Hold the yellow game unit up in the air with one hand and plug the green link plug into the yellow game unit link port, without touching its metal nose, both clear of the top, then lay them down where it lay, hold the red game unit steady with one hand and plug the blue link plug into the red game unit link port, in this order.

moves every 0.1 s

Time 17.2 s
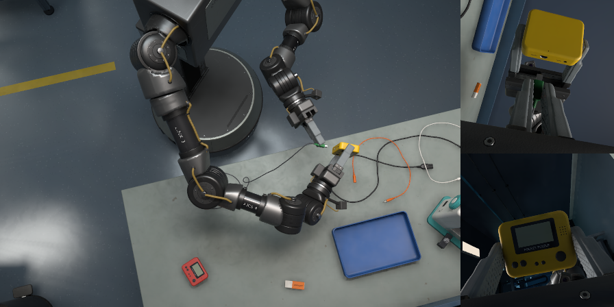C577 R586813324558507581488599499074e485795293 L569813327550505413511401501011e562830441

L514500498499499500500
L508500499
L503500499500500500500
L501500500
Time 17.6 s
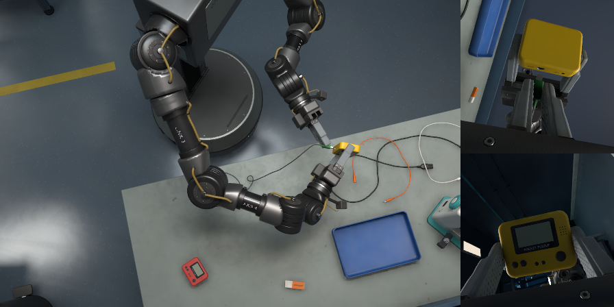C577 R586813324558507581489599500074e485795293 L572813326550504413511401501011e564829441

hold
hold
hold
L501500500
L503500500
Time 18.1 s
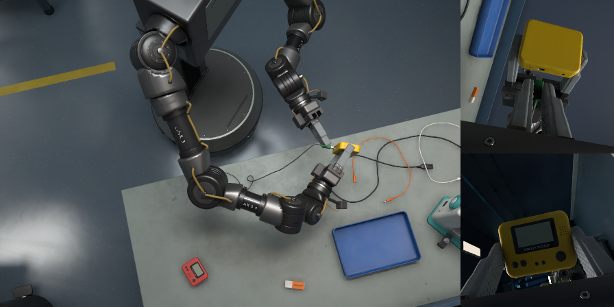C577 R586813324558507581489599499074e485795293 L572813326550504413511401501011e564829441

L504500500
L505500500
L505500499
L504500499
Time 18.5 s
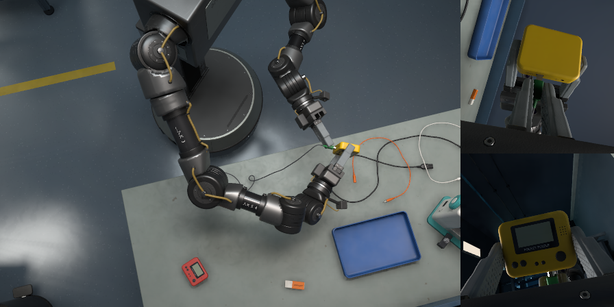C577 R586813324558507581489599499074e485795293 L574813326550504413511401501011e565829442

hold
hold
hold
L503500500
L506500499
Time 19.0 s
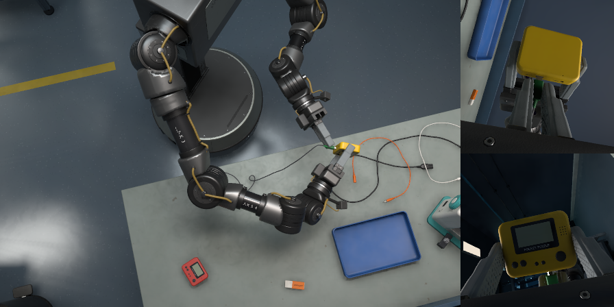C577 R586812324558507581489599499074e485795293 L575813326549504413511401501011e565828442

R499500501 L508501499
L510501499
L512501499
L512501499
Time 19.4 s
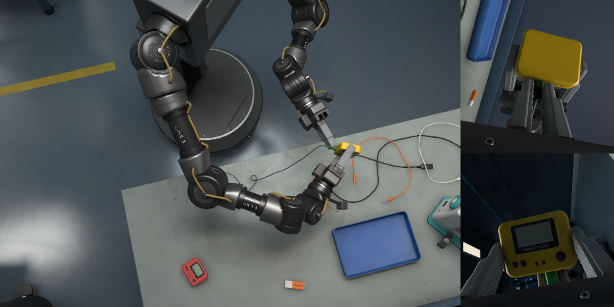C577 R587813324559507580490599499074e485795293 L577813325549504413511401501011e567828443

hold
hold
L504500500
L500500501
